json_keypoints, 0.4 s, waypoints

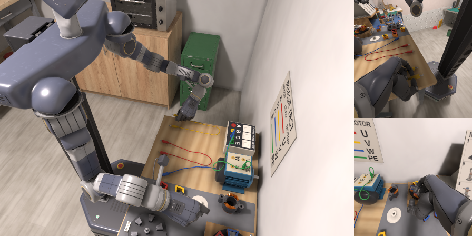R 497 -280 1010, 28 47 -84, 93 -34 12, 9, tips 17 30 106, 18 64 108, 6 44 74, -10 41 66, -21 39 60. L 325 207 845, -49 0 -87, -1 100 0, 0, tips 18 -35 106, 20 -57 108, 6 -44 66, -9 -40 58, -21 -41 53. Base. Camera 498 -593 1743, -14 66 -74, 97 23 1
{"right": {"points": [463.8, -336.4, 1110.3, 483.8, -275.5, 1007.8, 510.8, -285.3, 1011.3], "thumb": [17.0, 30.0, 106.4], "index": [17.6, 64.1, 107.6], "middle": [6.5, 43.7, 73.9], "ring": [-9.7, 40.5, 65.9], "little": [-21.4, 39.1, 59.6]}, "left": {"points": [383.7, 207.7, 949.6, 324.5, 217.3, 845.2, 324.6, 197.3, 845.2], "thumb": [18.0, -35.4, 105.8], "index": [19.9, -57.1, 107.7], "middle": [6.3, -43.6, 65.7], "ring": [-9.5, -40.3, 58.5], "little": [-21.2, -40.6, 52.9]}, "base": [0.0, 0.0, 0.000]}

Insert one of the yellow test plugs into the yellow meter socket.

{"right": {"points": [463.8, -336.5, 1110.0, 483.8, -275.5, 1007.6, 510.8, -285.4, 1011.1], "index": [17.5, 63.8, 107.6], "middle": [6.5, 43.6, 73.2], "ring": [-9.7, 40.5, 65.4], "little": [-21.0, 39.2, 58.9]}, "left": {"points": [383.8, 207.1, 955.2, 324.5, 217.3, 850.9, 324.5, 197.3, 850.9], "thumb": [19.0, -43.0, 102.0], "index": [20.6, -48.7, 102.8], "middle": [6.3, -44.6, 62.6], "ring": [-10.1, -42.6, 55.7], "little": [-21.4, -41.7, 51.2]}}
